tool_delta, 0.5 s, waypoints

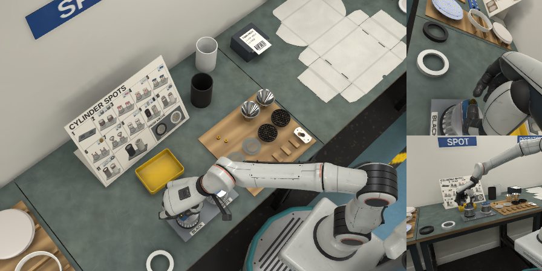R -12 1476 440, 0 100 1, -98 0 -21, 7, tips 24 47 154, 25 88 157, 9 61 105, -14 57 94, -30 55 85. Base. Camera 1566, 4 89 45, 100 -4 0

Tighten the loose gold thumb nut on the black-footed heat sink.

R500500502499500495495t500504500i500495500m500500500r500500499l500500500
